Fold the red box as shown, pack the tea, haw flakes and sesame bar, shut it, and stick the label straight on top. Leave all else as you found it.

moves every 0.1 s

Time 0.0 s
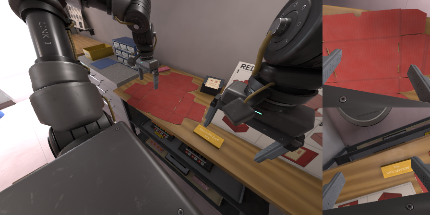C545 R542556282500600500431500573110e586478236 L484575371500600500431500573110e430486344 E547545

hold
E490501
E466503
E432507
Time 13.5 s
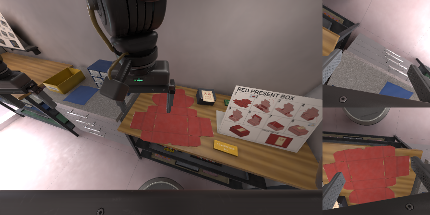C550 R491555297500600500400500499110e555476297 L386573315500600500400500499110e369484256 E500550

B500500460
L500500499 B500500467
B500500475
R499500499 L499500499 B500500483
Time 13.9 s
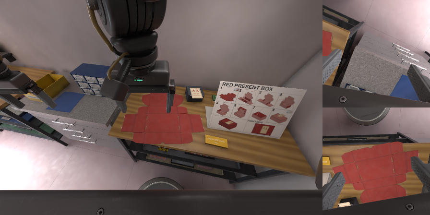C550 R491555297500600500400500499110e555476297 L386573315500600500400500499110e369484256 E500550

L498500498 B500500491
hold
R499499500
hold
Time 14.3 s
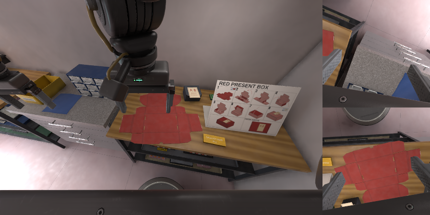C550 R490555297500600500400500499110e555476298 L385573314500600500400500499110e369484256 E500550

hold
hold
hold
L499500499
L495501498501500499500
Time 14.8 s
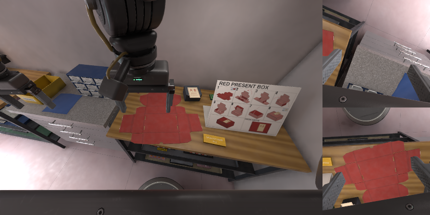C550 R490555297500600500400500499110e554476297 L385573314500600500400500499110e369484256 E500550

L491503496502501499500
L487505494502501498500
L484508491503502497500
L481512490504502496500
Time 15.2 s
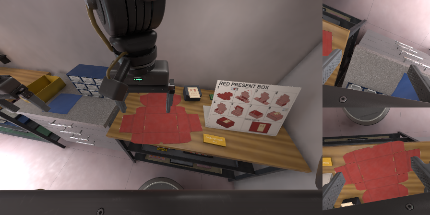C550 R490555297500600500400500499110e554476297 L380575312503600503400503501110e364488251 E500550

L480516488504504496500e479522476
L481521487504505495500e479525476
L484526486505506494500
L488532487505508494500
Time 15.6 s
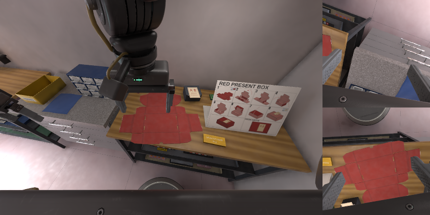C550 R490555297500600500400500499110e554476297 L372585306512599510401511509110e355499241 E500550

L494537489505510494500e476546481
L501542492506513493500e477553485
L510546495506516492500e479559491
L520548499507520492500e483560498
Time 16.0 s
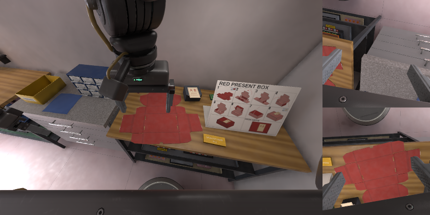C550 R490555297500600500400500499110e555476298 L374602304525596514406520529110e346520234 E500550

L530548504507522493500e487562508
L540546510508525494500e491562518
L549544514509529495500
L555539517510532496500e501558536
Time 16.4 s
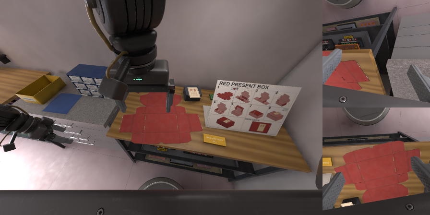C550 R490554297500600500400500499110e555476297 L388618307536592514422522559110e342545241 E500550

L560534518511534497500e507551544
L564526521512537499500e513542554
L564521520513538501500e518532559
L562515519514539503500e522523560
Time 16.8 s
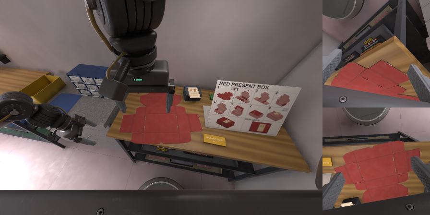C550 R490555297500600500400500499110e555476297 L412630315544589508461511592110e346563261 E500550

L558510517515540505500e526512561
L552506515516540507500e529503560
L545502514516539509500e531494558
L538500513515537511500e533488555
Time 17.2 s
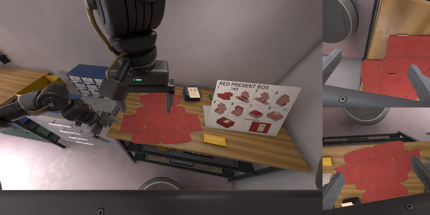C550 R490555297500600500400500499110e554476297 L435633322537593504523487597110e357565285 E500550

L531498513514535512500e535482551
L525497513514534512500e532478543
L518495513513531512500e531474537
L512495512512527512500e530475531
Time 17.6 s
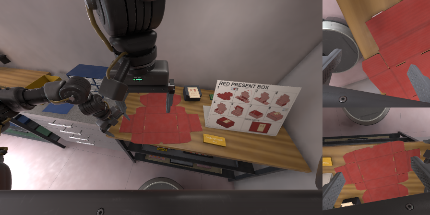C550 R490555297500600500400500499110e554476297 L444632327523597507565479573110e370557303 E500550

L508494511510524512500e527475526
L506494510509521511500e524477521
L503494509508517510500e520479516
L501495508506514508500e517482512
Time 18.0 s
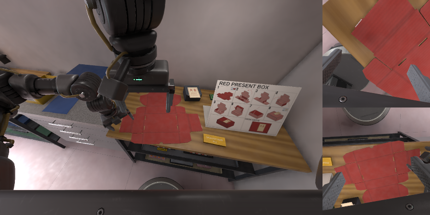C550 R490555297500600500400500499110e554476297 L446630331512598515585482549110e380547312 E500550

L500496506504510506500
L500497504503506504500
hold
hold
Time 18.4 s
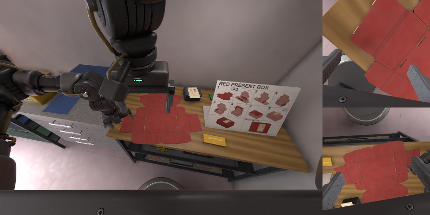C550 R490555297500600500400500499110e554476298 L446629333508598517590485542110e383545314 E500550

hold
R507506507500516502497 L499504503501504502497e503495502
R515513514499533504500 L498508507502509503493e506493503
R520518519499542505500 L498511509502511504500e507496504
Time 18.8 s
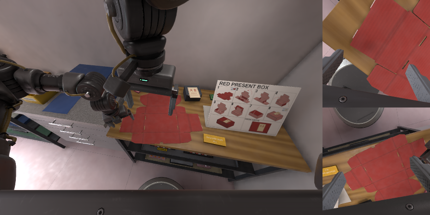C550 R494558300497600500404497527107e559478301 L446631335507598518593487534103e385542315 E500550

R521518519499542506495 L499511509502511504495
R519517518500542505500 L497512508503512504500
R518517517500542505500 L496512507503512504497
R518517518499542505500 L496511508503511504500
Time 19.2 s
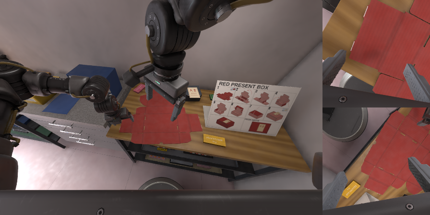C550 R501565308490599503435491576102e569487309 L445636338504598521598492519097e386545316 E500550

R519517519499542505495 L497511508503511504497
R521518520499542505500 L498511509503511504500
R521518519500543505497e522514506 L498510508503511504500
R521519518500543505500e521513504 L498506505
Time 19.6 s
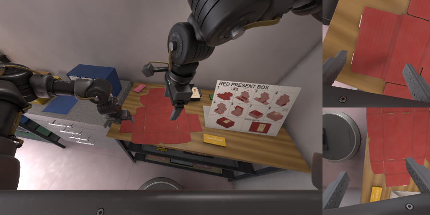C550 R509572315486599509489490599094e579493313 L443640341502597524600497503094e387548316 E500550

R521520518500542505500e519505499 L499502502501503501500
R524527519499539505500e519508502
R528535520499537505500 L500500499
R532545520499534504500
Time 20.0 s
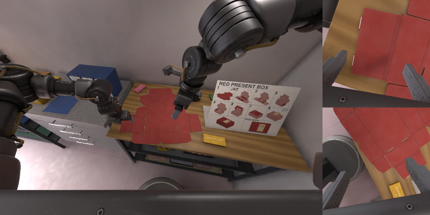C550 R519585323486598515542492591094e587498315 L443641341502597524600497502094e387548317 E500550

R535551521500532504500
R536554521500531503500
R536555520500531503500
R536555520500532504500e524543507
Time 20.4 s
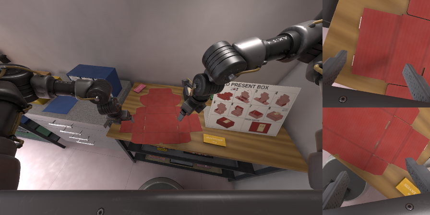C550 R533606332489597520576495564094e596515320 L443641341502597524600497502094e387548317 E500550

R537556520500532504500e524544504
R538556521500532504500e524545501
R537555521500531503500e524545499
R537555521500531504500e523545496
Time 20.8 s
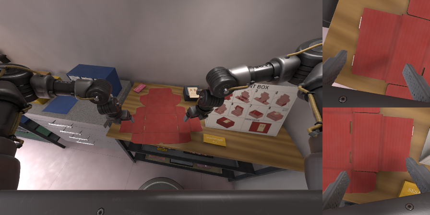C550 R548629340494597523597500525094e606533321 L443640341502597524600497502094e387548316 E500550

R534552519500529504500e521540494
R523534512500519502500e512526496
R510513505 L500500500
R500500501501501500500
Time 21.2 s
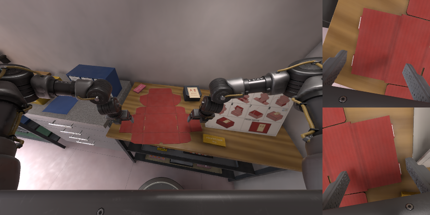C550 R556641344496597523600503503094e611545320 L443641341502597524600497502094e387548316 E500550

hold
hold
R500509502 L500510502
R501519503 L500519504
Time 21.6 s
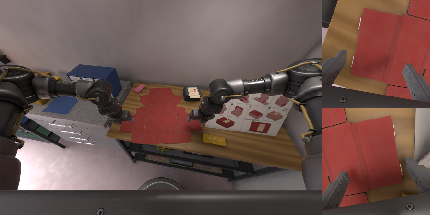C550 R556643345496597524600503503094e611545320 L443643342502597524600497502094e387549317 E500550

R501525503500501500500 L499526504
R500523503 L499524505
R500520501 L499520503
R500514500 L500514501
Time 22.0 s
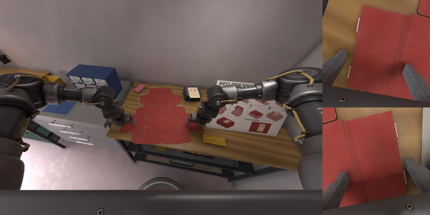C550 R556652345497597524600503502094e611552320 L443652343502597524600497503094e388556316 E500550

R500508500 L501508499
R500504500500500500497 L501504499500500500497
R498504500 L502504500
R497504500 L504504500
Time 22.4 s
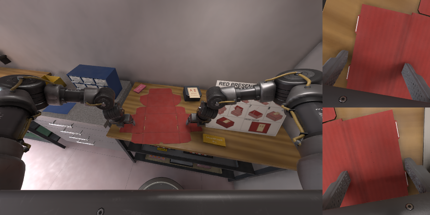C550 R556652346497597525600503502091e611554321 L443652344502597524600497503091e388557317 E500550

R497504500500500500497 L503505500500500500497
R497505500 L503505500
R498506500500500499497 L502507500499500501497
R498508499499500497500 L502509500499500502500
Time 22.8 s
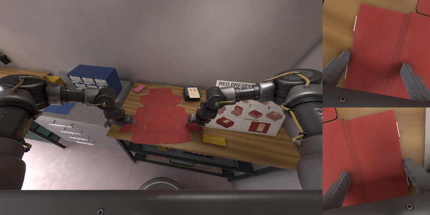C549 R555652346497597525600503502088e610554321 L444652344502597525600498503084e389558318 E500550

R498506499499500491500 L501509500499500502497
R498504499499500485500
R498502499499500481500
R497502499499500480500e440496520 L501509500499500501500
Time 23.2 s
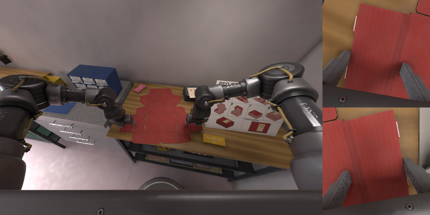C549 R555650346514596526599485502087e599552327 L444652344502597525600497503084e389558318 E500550

R497502499499500480500e434491518
R497503499499500480500e430490514
R497503499499500480497e429493510 L501509500
R497503499499500479500e430499505
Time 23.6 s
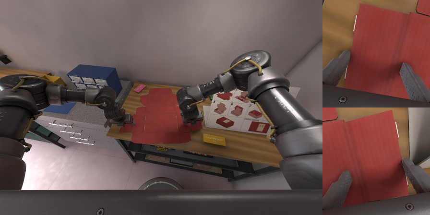C549 R554648347535590526593463501086e575546332 L444652344502597525600497503084e389558318 E500550

R497503500499500479500e430501500
R498504500498500480500e433505496 L501509500499500503500e508502505
R498504500498500480497e435509492 L501507500498500509500e524497514
R500504500499500482508e444510490 L502504499498500516500e543493522
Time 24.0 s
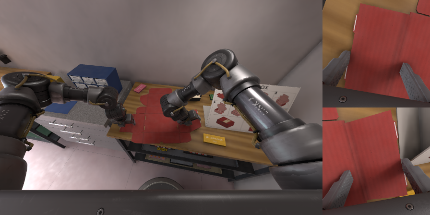C549 R553645347560576526579438501082e551544331 L445651345497597525600502503084e392556320 E500550

R505500503499500494500e480497496 L502503499498500520500e558490525
R510495507499500508511 L503502500498501521500e563486524
R506493515500500516500 L503502500498501521500e567486520
R500490523502499518500 L503503500498501521500e571488516
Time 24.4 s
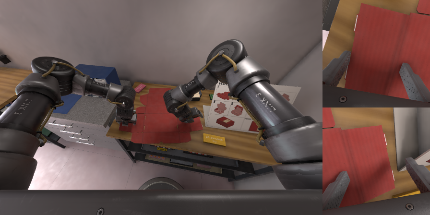C550 R554642349551582526585447501094e552538330 L444649344473593524596527503083e412549328 E500550

R489491529502499518500 L503503500499501521500e572494511
R483493532502499519500e541489500 L502503499499501521497e572497507
R480495535503499519500e545502500 L502503500498501521500e571501502
R480497535503499519500e547513500 L502504500498501521500e568503496
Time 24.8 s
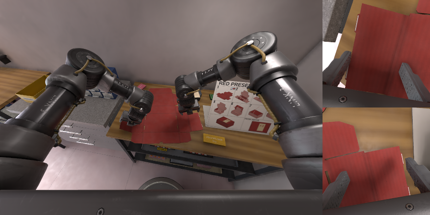C549 R547639362528591530596470501094e568534331 L446646344450583523586551503081e438545331 E500550

R479501533503499519500e539515499 L502504500498501521500e566510493
R476506529503499519500 L500503500499501518514e555510492
R473512526503499519500 L491497500499501505500
R472515522503499518500 L482491500499501493500
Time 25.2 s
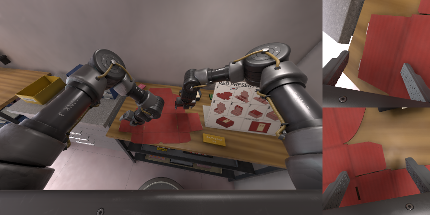C550 R538641372503594533600496501094e580540330 L445643344439576523578562503094e455544329 E500550

R480511513502499512500 L484492499499501491500
R490504504 L491495499
hold
L502498499500500500500
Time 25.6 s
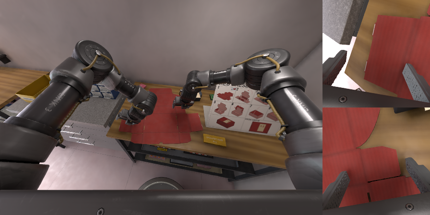C550 R535643374496594535600503502094e584544330 L443641343444579523582558502094e447538330 E500550

L501500500
hold
hold
hold
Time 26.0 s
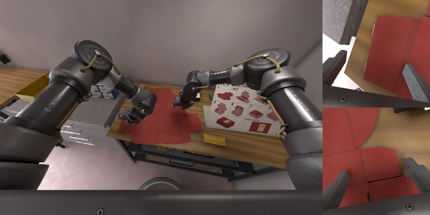C550 R535643374496594535600503502094e585544329 L443642343444580523582557502094e447538329 E500550

hold
hold
hold
hold
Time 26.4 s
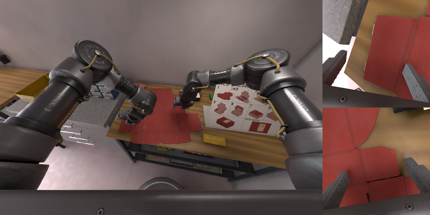C550 R535643374496594535600503502094e584544329 L443642343444580523582557502094e446538329 E500550

L508500505499500493488
L516498511498500486476
L521496515497499482500
L521497515497499481465
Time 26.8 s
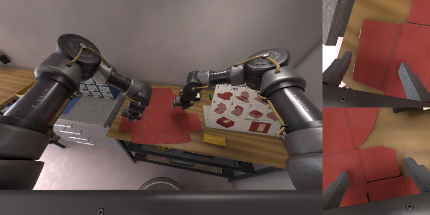C550 R535643374496594535600503502094e584544330 L449641347459589520591542501072e439535329 E500550

L522497515497500481500
L522496515497500481483e461500498
L522496514497500481500e464506498
L522498513497500481488
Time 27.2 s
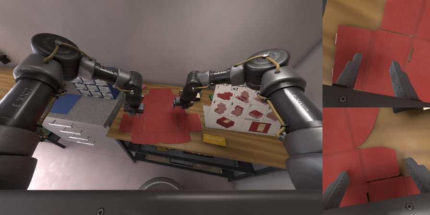C550 R535643374496594535600503502094e584544330 L457639353480597517598520500047e425534329 E500550

L522501510497500481500
L523503507497499481488
L524506504497499481500
L525509502498500481489
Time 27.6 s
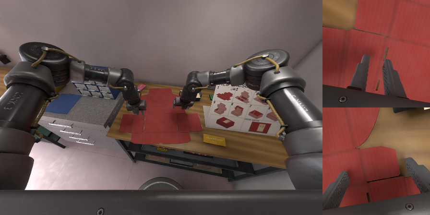C550 R535644374496594535600503502094e584544330 L467641356509599512600491501016e414539327 E500550

L525511500498500481500
L525512499497500482488
L525511499497500481500
L524511499497500482500
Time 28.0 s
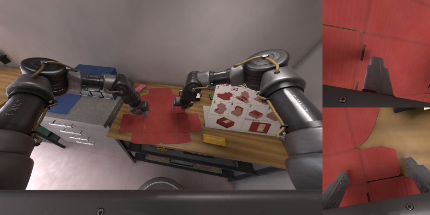C550 R535644374496594535600503502094e584544330 L477646356534594509594466501000e407549326 E500550

L515514499498499488500
L506517500
L501517500
L500513500
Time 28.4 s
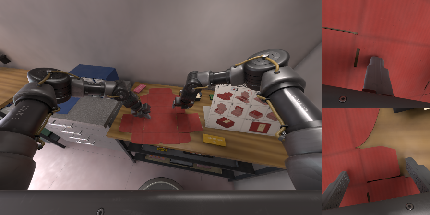C550 R535644374496594535600503502094e584544330 L480651356540591508591459503000e405556325 E500550

L500508499
hold
hold
hold
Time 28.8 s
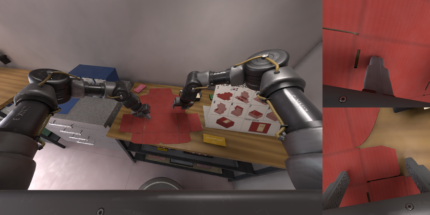C550 R535644374496594535600503502094e584544330 L480652357541591508591459502000e405557325 E500550

R500514500499500500500
R500526500
R500528499
R500518501
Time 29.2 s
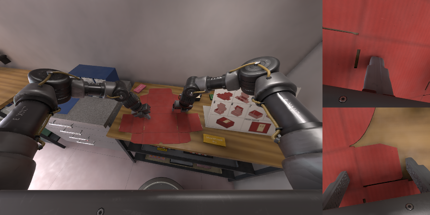C550 R535652374496594534600503502094e583550330 L480652356541591508591459503000e405557325 E500550

R500509500
R500506501500500500497
R499506501
R497506501
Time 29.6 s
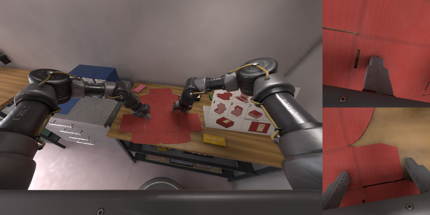C549 R535652374497594534600503502093e583551331 L480652357541591508591459502000e405557325 E500550

hold
R498507500499500500497
R498509500499500499500
R498510500499500497497
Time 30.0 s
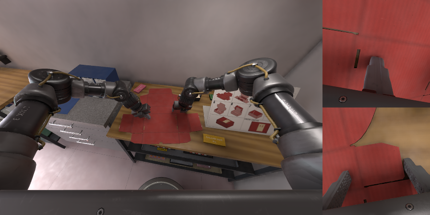C549 R534652375497594534600503502086e582551331 L480652357541591509591459502000e405557325 E500550

R499508500499500491500
R499506500499500485497
R499504501499500480500
R499504501499500479500
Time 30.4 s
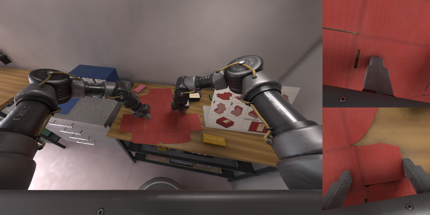C549 R533650375513593534599485502085e571549332 L480652357541591509591459502000e405557326 E500550

R499504501500500479500
R499505501500500479500
R499505501500500479500
R500504501499500482500
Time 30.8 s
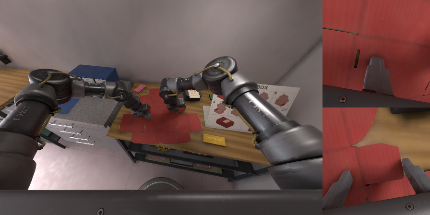C549 R532648375536586535592461502083e552550331 L480652357541591509591459502000e405557326 E500550

R503502501499500494500
R508501501499500508500 L500505499499501501500
R510504501499500516500e547488506 Le501500500
R511507501500500518500e552494505
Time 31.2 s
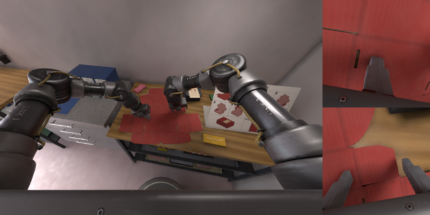C550 R534648374526590534596472502083e558548331 L480652356541591508591459502000e404557325 E500550

R506510500500500519497e551499502
R504509500500500520500
R501507501499500520497
R498503501499500520500
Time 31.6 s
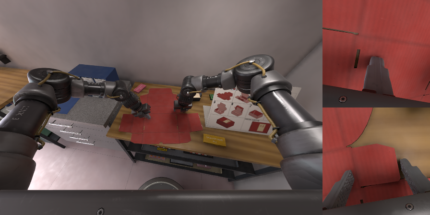C550 R536651374503594534600496502078e579549331 L480652357541591508591459502000e405557325 E500550

R493495500500500518500
R490487500500500516500
R486479500500500514500
R481475500500500512500
